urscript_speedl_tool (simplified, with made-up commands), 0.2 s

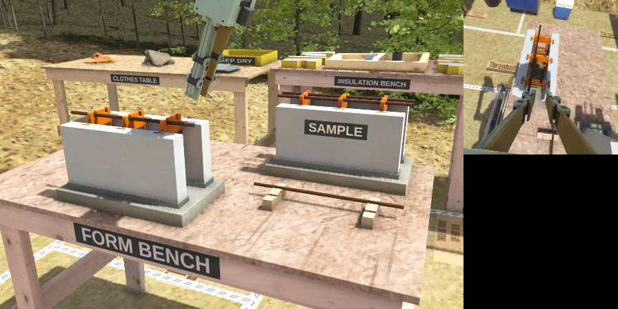R -80 188 997, -36 92 17, 42 -1 91, 30. Base. Camera 1185, -1 33 94, 100 3 0

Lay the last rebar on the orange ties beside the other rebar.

speedl(in_tool([-0.209, 0.070, -0.065, 0.00, 0.00, 0.00]), a=5)
rq_move(212)
set_base([0.000, 0.000, 0.00])
